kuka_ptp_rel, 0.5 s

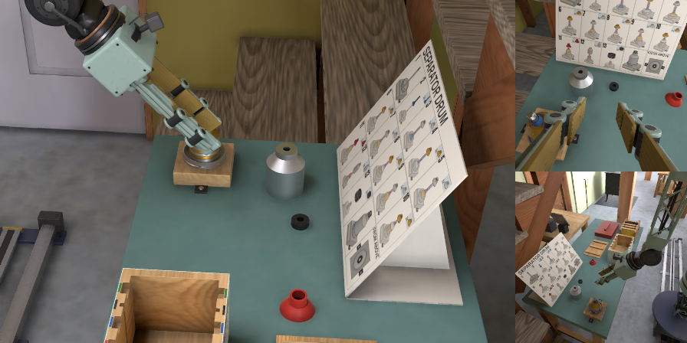R joints -39 41 135 38 -38 -3, 670 355 177, 66 5 -75, 6 -100 -1, 56. Torso joints 145. Camera 782 -827 971, -1 80 -60, 100 4 3

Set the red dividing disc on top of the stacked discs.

PTP_REL {A1 9.75, A2 2.59, A3 -0.15, A4 -5.68, A5 -2.65, A6 2.76}
